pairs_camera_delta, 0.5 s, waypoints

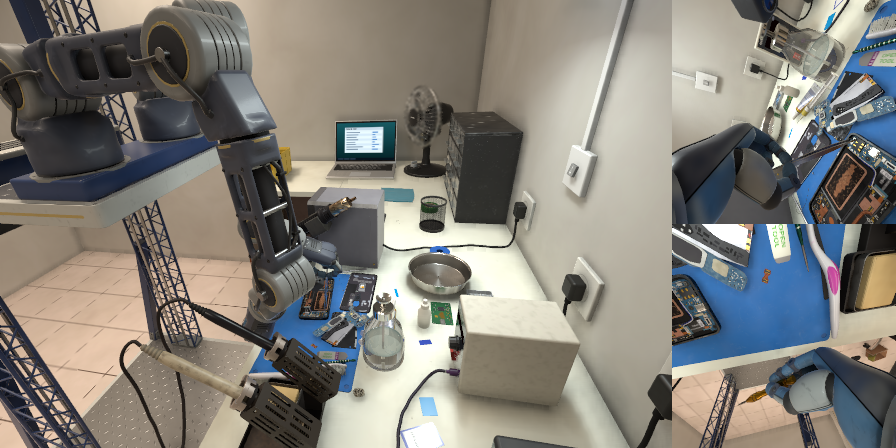R -164 187 666, -42 -4 90, -16 99 -3, 0, tips 20 37 102, 21 48 106, 5 40 103, -9 32 50. L -16 119 742, 21 68 70, -98 10 20, 0, tips 15 -31 90, 16 -42 92, 6 -38 53, -8 -36 48. Camera 516, -6 -89 -45

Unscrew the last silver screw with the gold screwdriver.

R: position x=+0 y=+0 z=+0 thumb thumb_x=-6 thumb_y=+7 thumb_z=-3 index index_x=-3 index_y=-9 index_z=-3 middle middle_x=+0 middle_y=-1 middle_z=-1 ring ring_x=+0 ring_y=+0 ring_z=+0 | L: position x=-1 y=-1 z=-1 thumb thumb_x=+2 thumb_y=-8 thumb_z=-4 index index_x=+2 index_y=+7 index_z=-5 middle middle_x=+0 middle_y=+0 middle_z=-1 ring ring_x=+0 ring_y=+0 ring_z=-1
